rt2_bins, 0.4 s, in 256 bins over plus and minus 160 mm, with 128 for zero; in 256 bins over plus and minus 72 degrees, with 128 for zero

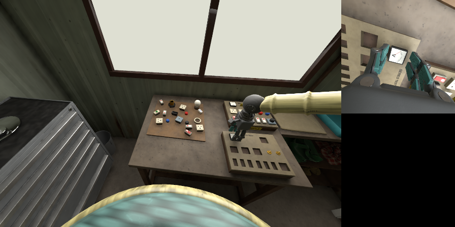R 627 -282 82, 1 0 -100, 100 7 1, 55. Base. Camera 131 13 689, 70 12 -71, 17 -99 0

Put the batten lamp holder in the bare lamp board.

0 161 180 135 128 128 100 130 128 128 128
